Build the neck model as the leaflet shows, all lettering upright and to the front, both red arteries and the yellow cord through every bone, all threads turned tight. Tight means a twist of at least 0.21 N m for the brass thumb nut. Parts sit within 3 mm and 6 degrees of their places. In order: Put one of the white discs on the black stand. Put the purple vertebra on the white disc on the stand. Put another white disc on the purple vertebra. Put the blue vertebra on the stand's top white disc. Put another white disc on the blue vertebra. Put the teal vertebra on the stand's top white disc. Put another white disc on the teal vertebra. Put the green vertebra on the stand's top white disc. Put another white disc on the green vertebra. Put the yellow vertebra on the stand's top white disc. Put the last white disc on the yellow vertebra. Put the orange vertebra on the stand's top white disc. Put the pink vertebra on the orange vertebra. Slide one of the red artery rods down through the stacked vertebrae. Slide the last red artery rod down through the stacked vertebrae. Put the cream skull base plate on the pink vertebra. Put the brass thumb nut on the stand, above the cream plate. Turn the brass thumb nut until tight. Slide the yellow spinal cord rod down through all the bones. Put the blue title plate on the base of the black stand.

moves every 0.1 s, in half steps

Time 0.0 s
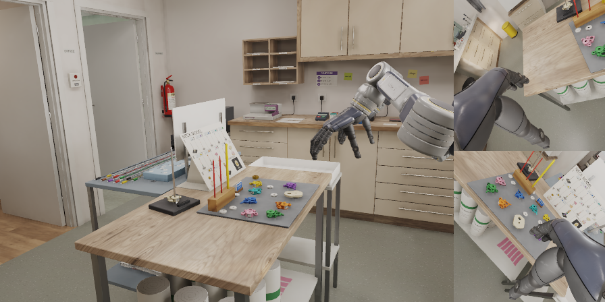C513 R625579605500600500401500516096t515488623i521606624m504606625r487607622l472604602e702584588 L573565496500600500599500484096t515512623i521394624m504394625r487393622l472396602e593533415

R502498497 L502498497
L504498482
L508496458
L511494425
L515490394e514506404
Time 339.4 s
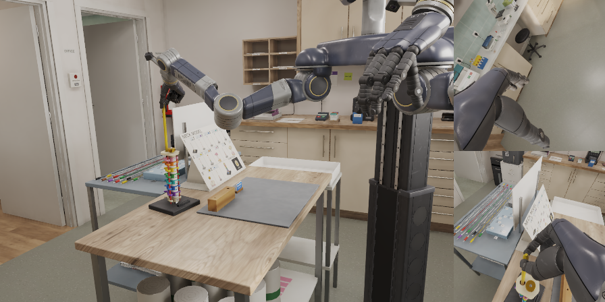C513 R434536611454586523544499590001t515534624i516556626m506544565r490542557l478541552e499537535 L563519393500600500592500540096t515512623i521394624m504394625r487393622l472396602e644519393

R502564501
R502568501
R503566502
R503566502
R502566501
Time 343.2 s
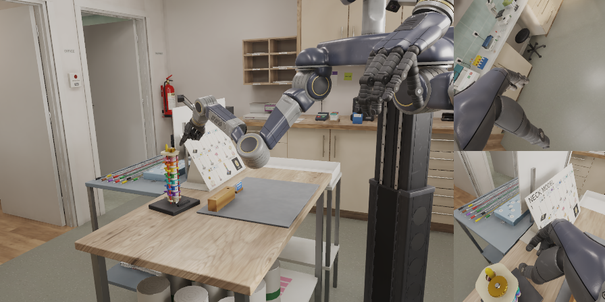C513 R451577620442581506510500599013t515527624i515567625m507544574r490540566l478539560e518570532 L563519393500600500592500540096t515512623i521394624m504394625r487393622l472396602e644519393

R583552550501454511500e548560548
R580556550500452510500
R583564553497450510500
R591572556496448512500
R592576555493448512500
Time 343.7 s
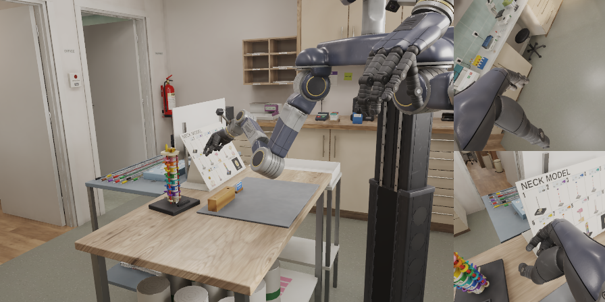C513 R474594634438575478465499594013t515527624i515567625m507544574r490540566l478539560e531584551 L563519393500600500592500540096t515512623i521394624m504394625r487393622l472396602e644519392

R588574554491448511500e500496604
R583572550491450511500e478472615
R578568549493454509500e477456627
R573562547494456508500e500454632
R565552541495460506500e532464622
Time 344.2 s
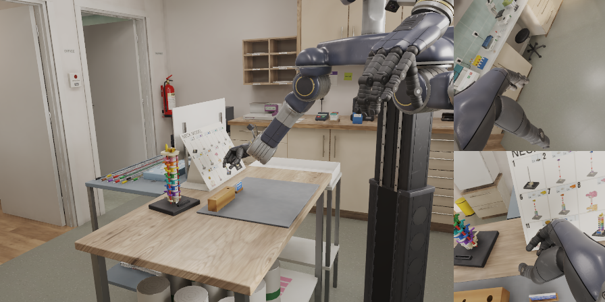C513 R497613646449567446427500569013t515527624i515567625m507544574r490540566l478539560e529577583 L563519393500600500592500540096t515512623i521394624m504394625r487393622l472396602e644519392

R558546536495466506500
R554544532495470503500
R546538529496476502500
R538530523496480502500
R527522514497486500500
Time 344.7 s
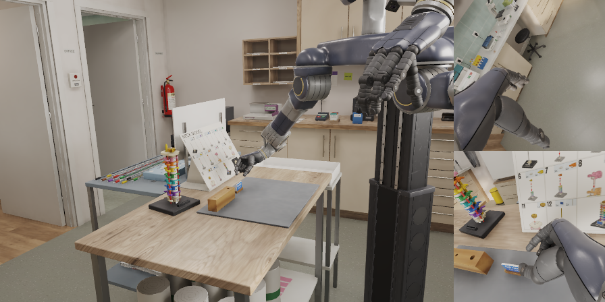C513 R511624654463561430411500546013t515527624i515567625m507544574r490540566l478539560e548568609 L563518393500600500592500540096t515512623i521394624m504394625r487393622l472396602e644519392

R513510506500494500500
hold
hold
hold
hold
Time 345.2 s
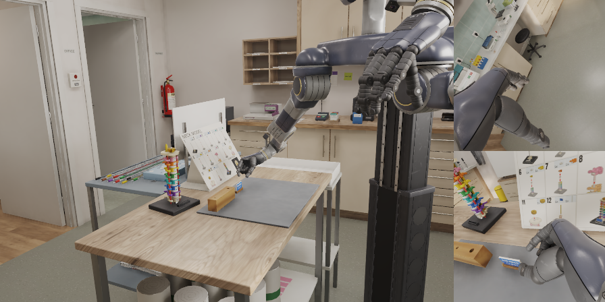C513 R512625655465562429410500544013t515527624i515567625m507544574r490540566l478539560e551566612 L563519393500600500592500540096t515512623i521394624m504394625r487393622l472396602e644519392

R501500498
R500500497
hold
hold
hold
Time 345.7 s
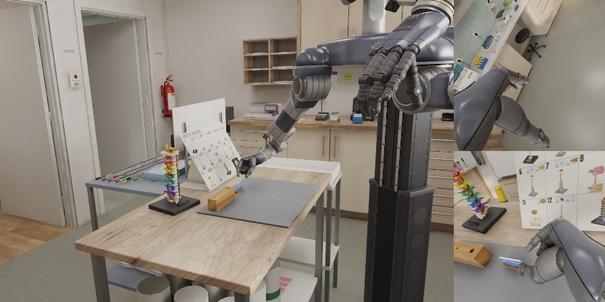C513 R512625654465561429410500544013t515527624i515567625m507544574r490540566l478539560e551566612 L563518393500600500592500540096t515512623i521394624m504394625r487393622l472396602e644519392

R497510490
R492520481
R490526477
R490526477
R492520481
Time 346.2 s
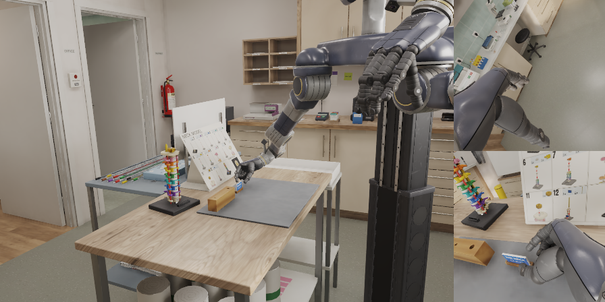C513 R509631649465561429410500544013t515527624i515567625m507544574r490540566l478539560e549569608 L563519393500600500592500540096t515512623i521394624m504394625r487393622l472396602e644519392

R494516485
R498508493
hold
R503500500
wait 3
Rt500505500i500496500
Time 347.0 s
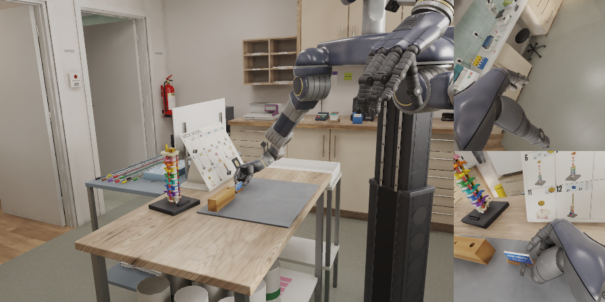C513 R509633648465561429410500544013t515527624i515567625m507544574r490540566l478539560e548571607 L563519393500600500592500540096t515512623i521394624m504394625r487393622l472396602e644519392

hold
Rt500505500i500496500
Rt500505500i500496500
Rt500504500i500496500
Rt500504500i500496500
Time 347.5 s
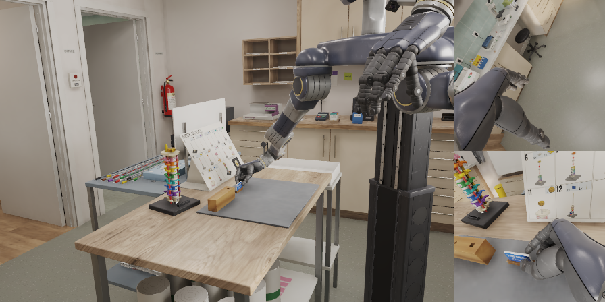C513 R509633648465561429410500544002t515535624i516560625m507544574r490540566l478539560e548571607 L563519393500600500592500540096t515512623i521394624m504394625r487393622l472396602e644519392

Rt500505500i500495500
Ri500495500
Rt500505500i501495500
Rt500505500i501495500
Rt500503499i500497499
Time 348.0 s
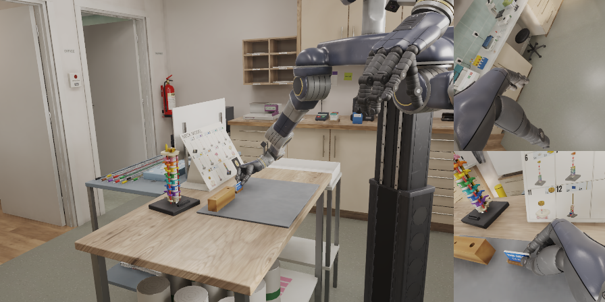C513 R509633648465561429410500544000t515539625i516555626m507544574r490540566l478539560e548571607 L563519393500600500592500540096t515512623i521394624m504394625r487393622l472396602e644519392

Rt501509496i502491496m500500498r500500498l501501498
R500488500t502515493i503485493m500500497r500500497
R500466500t502517493i503484493m500500497l501501497
R491446493500504500500m500500497r500500497
R473436479500512500500m500500497r500500497l501500498
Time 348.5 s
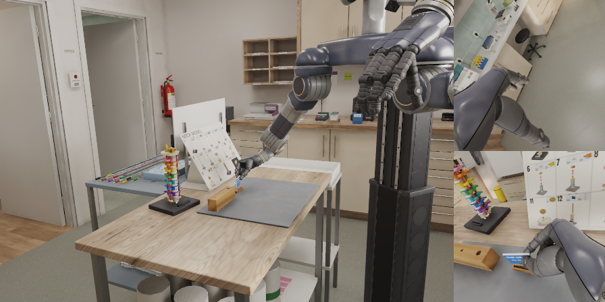C513 R507624647463562431412500547000t515541624i517554625m507544570r490540563l479540557e543572603 L563518393500600500592500540096t515512623i521394624m504394625r487393622l472396602e644519392

R454442461500516500500m500500497l500500498
R428462443499516502500m500500497r500500497l500500498e438524408
R409482431499514502500e446522401
R403498429497512500500m500500497r500501497l500501498e463520402
R403508429497508500500e477514410
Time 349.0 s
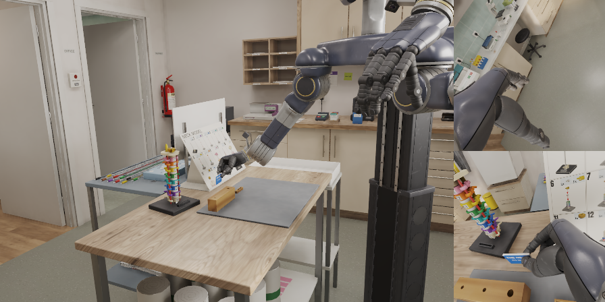C513 R484618630455562436419500558000t514541624i517554625m507544566r490540559l478540553e528579577 L563519393500600500592500540096t515512623i521394624m504394625r487393622l472396602e644519392

R405516430499506502500t503515494m500500497r500501498l500501498e482508420
R408520433
R410520437500502500500m500501498r500501498l500501498
R421518442500502500500
R442514457
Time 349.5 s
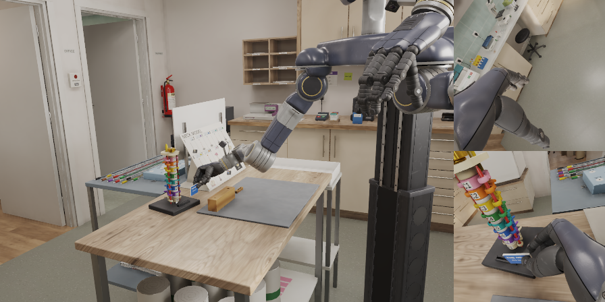C513 R460623613453561437420500560000t515541624i517554625m507545563r490542556l478542551e525580559 L563519393500600500592500540096t515512623i521394624m504394625r487393622l472396602e644519392

R466508476t504515494r500502499
R485502490
hold
hold
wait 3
R503498502
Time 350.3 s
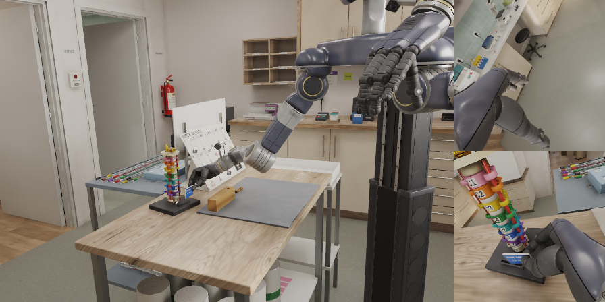C513 R457624611453561437420500560000t515541624i517554625m507545563r490543556l478542551e525580557 L563519393500600500592500540096t515512623i521394624m504394625r487393622l472396602e644519392

hold
hold
hold
R494498485509508502500
R485498470518516504500
